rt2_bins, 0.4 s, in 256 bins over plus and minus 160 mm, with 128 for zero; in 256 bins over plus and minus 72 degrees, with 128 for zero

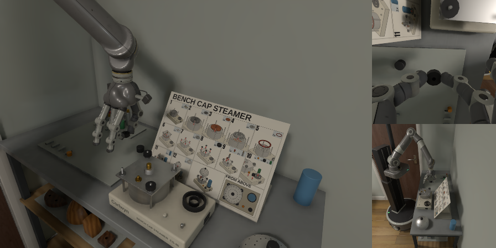R 495 143 964, 0 1 -100, -91 -43 -1, 21, tips 0 -24 175, 30 94 176, 0 21 178, -30 95 177. Base. Camera 282 -511 1342, 51 73 -45, 84 -54 7

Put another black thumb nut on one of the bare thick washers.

0 97 56 142 128 128 128 245 128 128 128 128 128 128 128 128 128 128 128 128 128 128 128
